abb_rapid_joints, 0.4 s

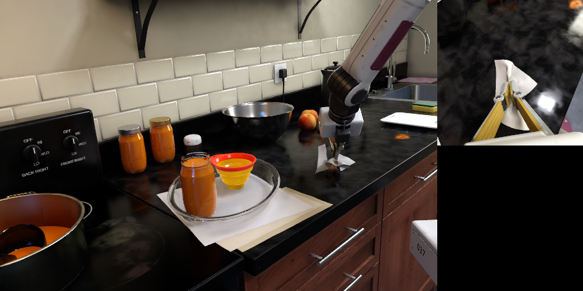R joints 40 10 137 -74 30 -63, 258 -370 44, -3 -60 -80, -100 4 1, 2. Camera 509 653 409, 7 -95 -30, -100 -5 -7
MoveAbsJ [39.8,9.8,137.1,-73.8,29.8,-62.5], vmax, fine, tool0;
g_MoveTo 2.2;

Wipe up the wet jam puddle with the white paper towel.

MoveAbsJ [40.1,12.8,138.7,-82.3,28.1,-53.3], vmax, fine, tool0;
g_MoveTo 5.4;
